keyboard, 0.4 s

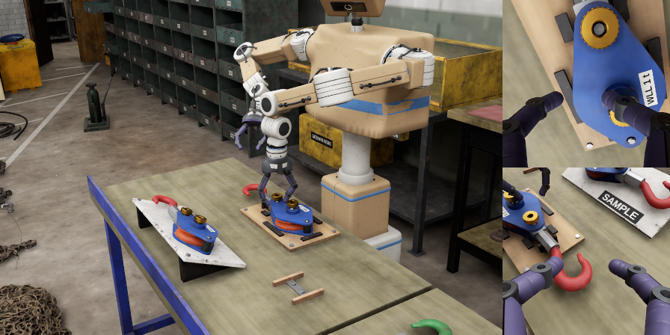R -31 637 1767, -20 57 -80, -97 0 24, 46, tips 0 -31 146, 0 31 147. L 53 718 1501, 0 100 0, 98 0 21, 39, tips 0 24 144, 0 -32 147. Base. Camera 807, -1 37 93, 100 4 0

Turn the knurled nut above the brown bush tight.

R> d1 s1 x1 L> d25 f1 s13 z12 thumb 0 7 1
